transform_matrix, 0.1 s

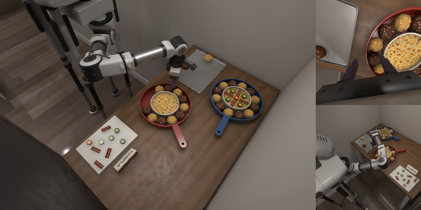R 679 74 85, 1 -1 -100, 50 -86 1, 62. Camera 1032 -456 830, -36 40 -84, 75 66 0
matrix: 0.864 0.504 0.007 0.679 0.504 -0.864 -0.009 0.074 0.001 0.011 -1.000 0.085; gripper: 0.062

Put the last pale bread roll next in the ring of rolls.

matrix: 0.873 0.488 0.009 0.682 0.488 -0.873 -0.001 0.130 0.007 0.005 -1.000 0.085
